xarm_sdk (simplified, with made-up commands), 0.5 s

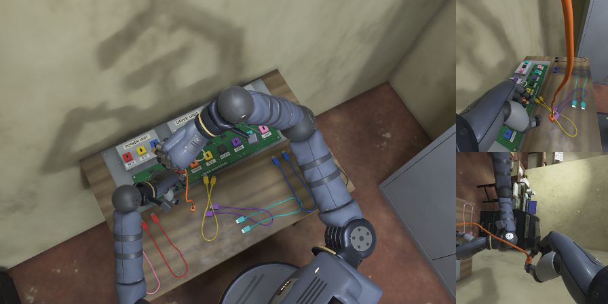R 538 -61 554, 69 19 -70, -26 97 0, 3, tips 15 34 124, 16 59 125, 7 45 62, -10 43 55, -22 42 50. L 519 -66 230, -38 -10 -92, -26 97 0, 16, tips 16 -25 124, 15 -69 126, 6 -44 74, -10 -40 66, -21 -39 59. Base. Camera 230 141 1489, 19 -29 -94, -79 -61 3
right.set_servo_cartesian([537.8, -61.1, 554.2, 179.8, 45.4, -164.9])
right.set_gripper_position(28)
right.move_thumb(15.0, 34.1, 123.5)
right.move_index(15.7, 59.2, 124.7)
right.move_middle(6.8, 45.2, 62.3)
right.move_ring(-10.1, 43.5, 55.4)
right.move_little(-22.0, 41.9, 50.5)
left.set_servo_cartesian([519.1, -66.0, 230.5, 179.9, -23.0, -165.1])
left.set_gripper_position(140)
left.move_thumb(15.5, -25.4, 124.1)
left.move_index(14.9, -68.7, 125.8)
left.move_middle(6.1, -43.7, 74.0)
left.move_ring(-9.6, -40.3, 65.8)
left.move_little(-21.5, -39.2, 59.3)
base.move(0.0, 0.0, 0.0)

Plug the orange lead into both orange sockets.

right.set_servo_cartesian([537.7, -61.2, 554.2, 179.8, 45.3, -164.9])
right.set_gripper_position(0)
right.move_thumb(20.2, 66.2, 108.4)
right.move_index(21.7, 27.2, 107.6)
right.move_middle(6.8, 44.7, 62.6)
right.move_ring(-10.4, 42.9, 55.6)
right.move_little(-21.4, 41.4, 50.9)
left.set_gripper_position(139)
left.move_thumb(15.9, -25.2, 124.1)
left.move_index(14.7, -68.6, 125.8)
left.move_middle(6.2, -43.6, 74.0)
left.move_ring(-9.7, -40.2, 65.9)
left.move_little(-21.1, -39.2, 59.3)
